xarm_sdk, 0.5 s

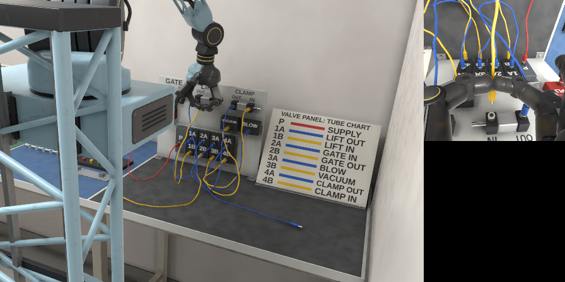R 817 90 1132, 16 9 -98, 3 99 10, 0, tips 0 -13 158, 30 94 177, 0 6 161, -30 94 176. Camera -487 -442 1528, 88 33 -34, 37 -93 6
arm.set_servo_cartesian([816.8, 90.4, 1132.4, 174.3, 9.0, 177.5])
arm.set_gripper_position(0)
arm.move_thumb(0.0, -12.7, 158.5)
arm.move_index(30.3, 94.0, 176.5)
arm.move_middle(0.0, 6.2, 161.2)
arm.move_ring(-30.3, 94.1, 176.4)

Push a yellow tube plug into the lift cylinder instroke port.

arm.set_servo_cartesian([826.9, 89.5, 1130.2, 174.7, 9.4, 177.1])
arm.move_thumb(0.0, -4.8, 153.5)
arm.move_index(30.3, 92.1, 177.0)
arm.move_middle(0.0, -7.7, 152.4)
arm.move_ring(-30.3, 92.5, 177.2)
